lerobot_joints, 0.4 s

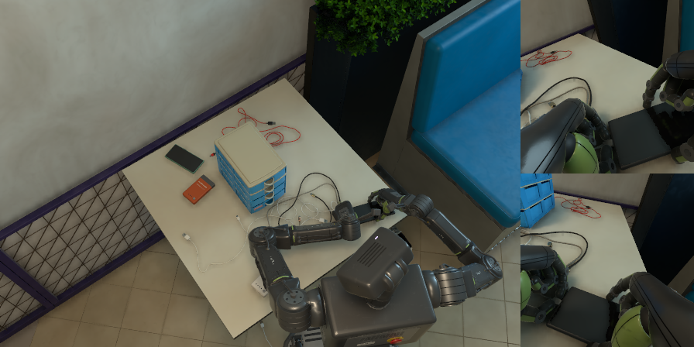R joints 18 45 -25 117 -130 64 -141, 453 -167 14, -5 42 -91, 99 13 1, 45, tips 17 5 124, 16 85 125, 7 45 63, -10 43 56, -22 42 51. L joints 62 13 -89 107 20 -85 114, 441 -85 0, 9 -36 -93, -97 -23 -1, 0, tips 14 -35 106, 18 -56 109, 7 -45 63, -10 -43 56, -22 -42 51. Torso joints 312. Base. Camera -373 341 1812, 50 -5 -86, -15 -99 -2
{"right_j1.pos": 18.0, "right_j2.pos": 45.1, "right_j3.pos": -24.9, "right_j4.pos": 117.3, "right_j5.pos": -130.1, "right_j6.pos": 63.8, "right_j7.pos": -141.1, "right_grip.pos": 47, "right_thumb_x.pos": 17.3, "right_thumb_y.pos": 4.9, "right_thumb_z.pos": 124.0, "right_index_x.pos": 15.9, "right_index_y.pos": 85.1, "right_index_z.pos": 125.5, "right_middle_x.pos": 6.6, "right_middle_y.pos": 44.5, "right_middle_z.pos": 62.8, "right_ring_x.pos": -10.3, "right_ring_y.pos": 43.2, "right_ring_z.pos": 56.1, "right_little_x.pos": -21.9, "right_little_y.pos": 42.0, "right_little_z.pos": 51.3, "left_j1.pos": 61.6, "left_j2.pos": 12.7, "left_j3.pos": -89.0, "left_j4.pos": 106.7, "left_j5.pos": 20.1, "left_j6.pos": -85.5, "left_j7.pos": 114.2, "left_grip.pos": 0, "left_thumb_x.pos": 14.4, "left_thumb_y.pos": -34.9, "left_thumb_z.pos": 106.3, "left_index_x.pos": 18.4, "left_index_y.pos": -56.0, "left_index_z.pos": 109.1, "left_middle_x.pos": 6.8, "left_middle_y.pos": -44.6, "left_middle_z.pos": 63.1, "left_ring_x.pos": -10.2, "left_ring_y.pos": -43.1, "left_ring_z.pos": 55.6, "left_little_x.pos": -21.9, "left_little_y.pos": -42.1, "left_little_z.pos": 50.8, "t1.pos": 311.8, "forward.pos": 0.0, "left.pos": 0.0, "turn_left.pos": 0.0}

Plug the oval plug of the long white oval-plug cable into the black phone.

{"right_j1.pos": 17.3, "right_j2.pos": 45.2, "right_j3.pos": -24.9, "right_j4.pos": 117.0, "right_j5.pos": -130.3, "right_j6.pos": 62.8, "right_j7.pos": -141.6, "right_grip.pos": 31, "right_thumb_x.pos": 21.4, "right_thumb_y.pos": 44.0, "right_thumb_z.pos": 117.0, "right_index_x.pos": 18.8, "right_index_y.pos": 48.7, "right_index_z.pos": 117.9, "right_middle_x.pos": 6.6, "right_middle_y.pos": 44.0, "right_middle_z.pos": 63.5, "right_ring_x.pos": -10.7, "right_ring_y.pos": 42.8, "right_ring_z.pos": 55.6, "right_little_x.pos": -21.3, "right_little_y.pos": 41.5, "right_little_z.pos": 51.7, "left_j1.pos": 61.5, "left_j2.pos": 13.4, "left_j3.pos": -89.0, "left_j4.pos": 107.3, "left_j5.pos": 20.1, "left_j6.pos": -85.5, "left_j7.pos": 114.0, "left_grip.pos": 0, "left_thumb_x.pos": 20.6, "left_thumb_y.pos": -51.8, "left_thumb_z.pos": 96.4, "left_index_x.pos": 22.4, "left_index_y.pos": -38.9, "left_index_z.pos": 97.1, "left_middle_x.pos": 6.8, "left_middle_y.pos": -45.6, "left_middle_z.pos": 62.1, "left_ring_x.pos": -10.4, "left_ring_y.pos": -43.3, "left_ring_z.pos": 55.2, "left_little_x.pos": -21.4, "left_little_y.pos": -42.1, "left_little_z.pos": 50.8, "t1.pos": 311.7, "forward.pos": -0.2, "left.pos": 0.0, "turn_left.pos": 0.0}
